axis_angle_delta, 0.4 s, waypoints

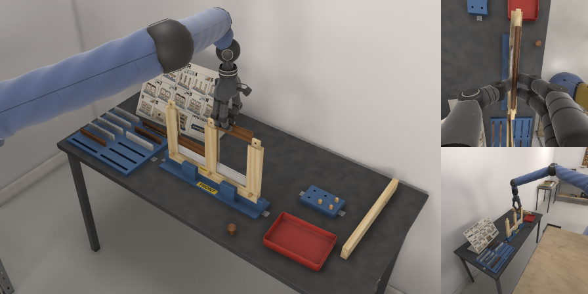R 911 -451 315, -8 -7 -99, -100 3 7, 5, tips 0 -15 176, 15 12 178, -15 13 178. Base. Camera -199 -1212 1331, 63 45 -64, 58 -81 0

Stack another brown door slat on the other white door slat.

position: 0.0 0.1 -0.8; rotation: 0.99 -0.17 0.01 2.4; gripper: 0.0; thumb: 0.0 1.3 -0.6; index: 0.0 -1.2 -0.5; middle: 0.0 -1.1 -0.4
base: 0.0 0.0 0.0
